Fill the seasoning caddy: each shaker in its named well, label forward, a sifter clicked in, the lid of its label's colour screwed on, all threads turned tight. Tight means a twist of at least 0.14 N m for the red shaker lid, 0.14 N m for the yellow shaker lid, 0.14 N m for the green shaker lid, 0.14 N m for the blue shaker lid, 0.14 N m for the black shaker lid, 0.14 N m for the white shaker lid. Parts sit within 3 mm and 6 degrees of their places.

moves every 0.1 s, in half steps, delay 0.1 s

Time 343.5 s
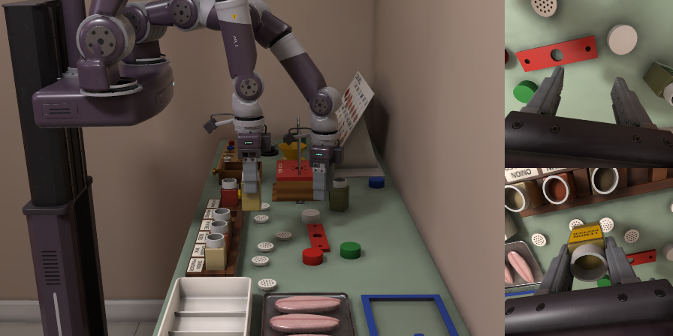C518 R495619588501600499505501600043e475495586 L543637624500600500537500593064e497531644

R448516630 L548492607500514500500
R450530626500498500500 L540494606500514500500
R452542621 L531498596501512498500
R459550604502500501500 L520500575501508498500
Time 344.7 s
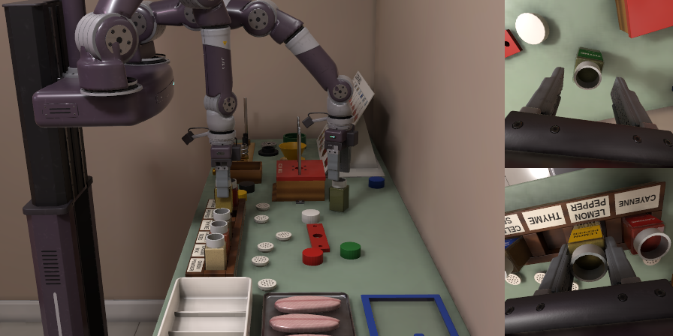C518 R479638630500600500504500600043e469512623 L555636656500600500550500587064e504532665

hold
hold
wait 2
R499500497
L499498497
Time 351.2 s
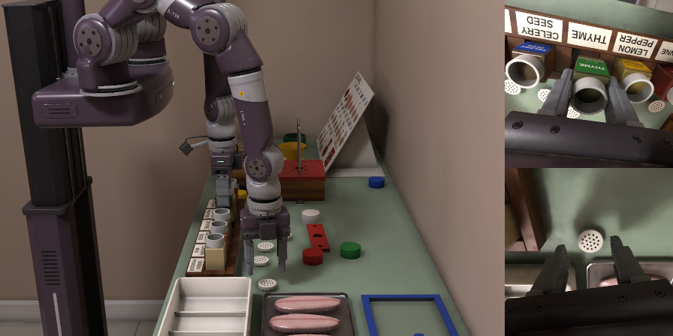C518 R503651548500600500599500513056e483528558 L480638614500600500505500600043e472512623

hold
L498498495
L496500490500498500500
L497502492
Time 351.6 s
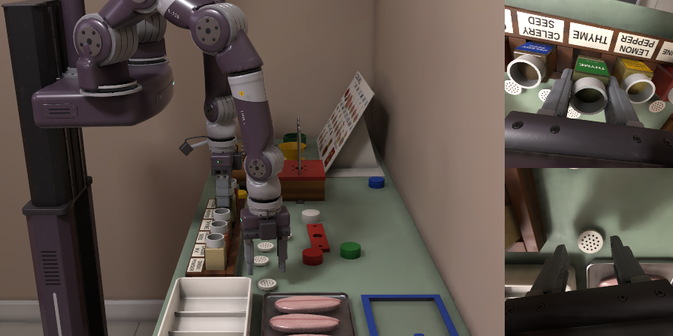C518 R503651548500600500599500513056e483528558 L480638613500600500504500600043e472512623

L497504497
L497510501
L499516502
L499522504
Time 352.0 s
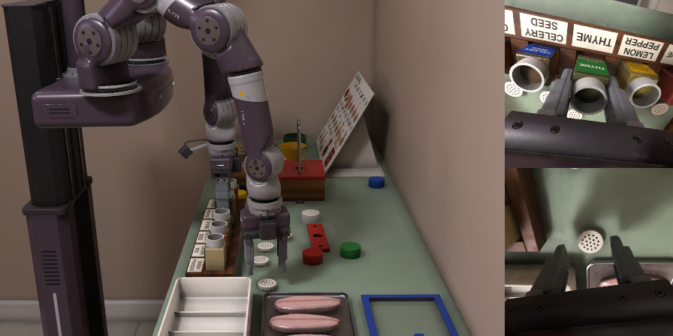C518 R503651548500600500599500513056e483528558 L479640613500600500504500600043e471513622

L499526502
L497522501
L497514501
L497506503
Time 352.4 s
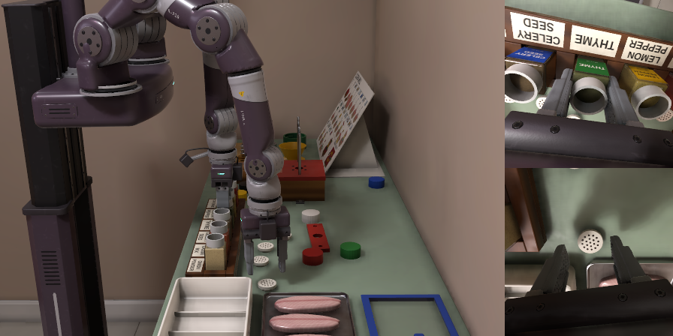C518 R503651548500600500599500513056e483528558 L479645612500600500504500600043e472519621

hold
L499498502
hold
L499500502500500500513
hold
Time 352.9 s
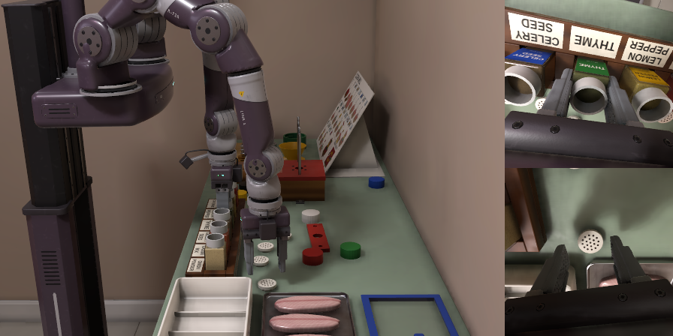C518 R503651548500600500599500513056e483528558 L479645613500600500504500600043e472520621

hold
hold
L497494501
L497478501
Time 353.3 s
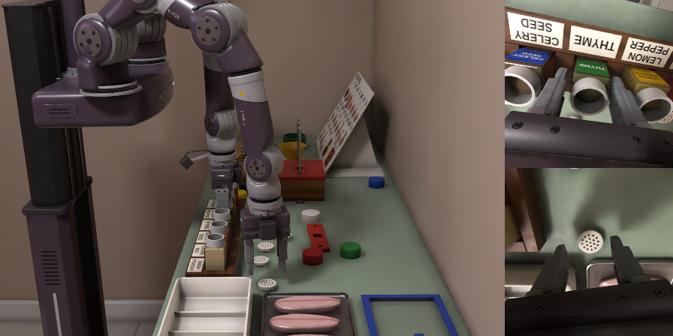C518 R503651548500600500599500513056e483528558 L479646613500600500504500600056e472520621

L499462502
L499458502
L499466502
L504480501
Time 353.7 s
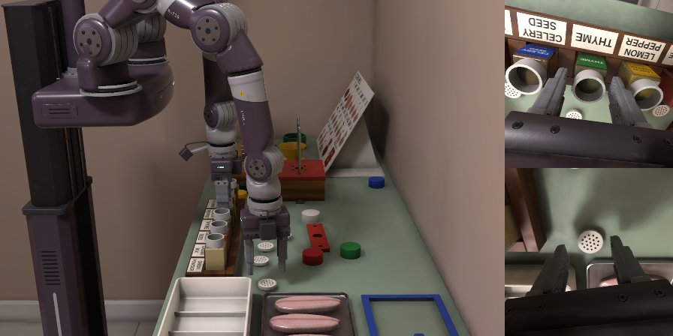C518 R503651548500600500599500513056e483528558 L479640613500600500504500600056e472514622

L515496500
L539510498
L566522496
L593530494
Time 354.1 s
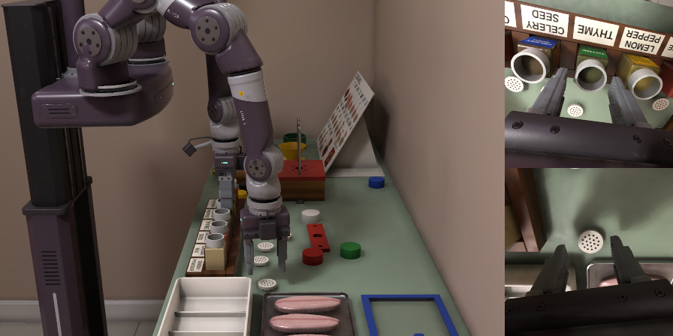C518 R503651548500600500599500513056e483528558 L483638612500600500504500600056e473513624

L611534492
L611538492
L595538494
L566534496
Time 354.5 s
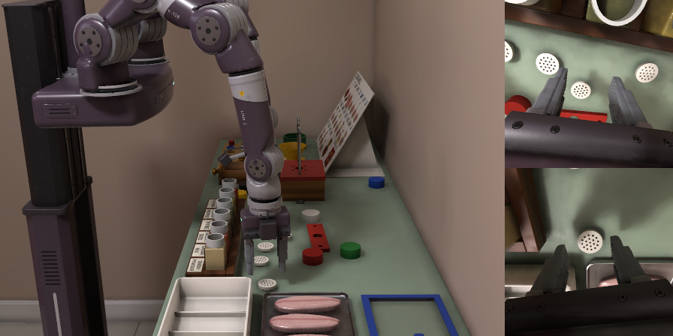C518 R503651548500600500599500513056e483528558 L505645611499600500504500600056e484524629

L539528498
L517516500
hold
hold
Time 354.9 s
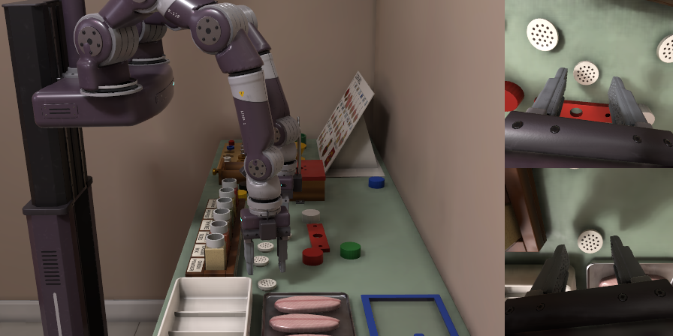C518 R503651548500600500599500513056e483528558 L515651610499600501504499600056e487534631

hold
R501508498 L499510497
R501520496 L500520496
R501530498 L501528498
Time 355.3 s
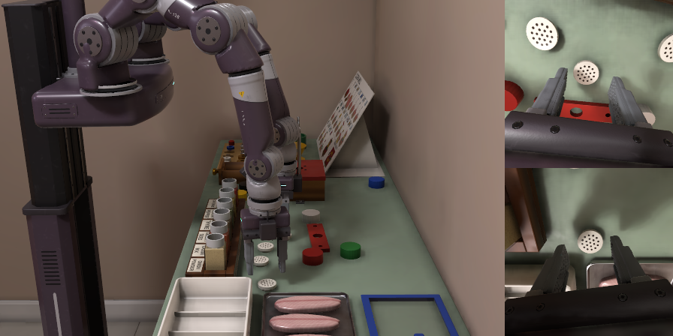C518 R503652548500600500599500513056e483529558 L515652610500600500504500600056e487535631

R500530500 L501526498
R499522502 L499522502
R499512502500500500471 L497512501498500499471
L497504501
